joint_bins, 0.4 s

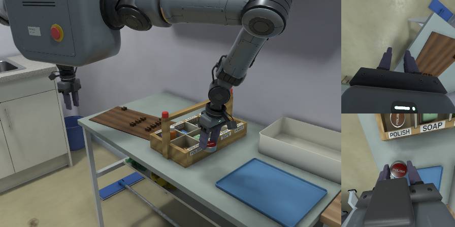R joints 43 95 -93 128 -37 -16 38, 215 -384 132, 7 19 -98, 95 -31 0, 48. L joints 79 71 -122 134 -59 -31 54, 234 311 147, -1 0 -100, 100 -2 -1, 34. Torso joints 564. Base. Camera -675 -751 666, 79 46 -40, 49 -87 -3

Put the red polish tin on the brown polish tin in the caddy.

147 70 132 131 92 96 188 115 128 128 128 128 128 128 128 93 129 128 128 128
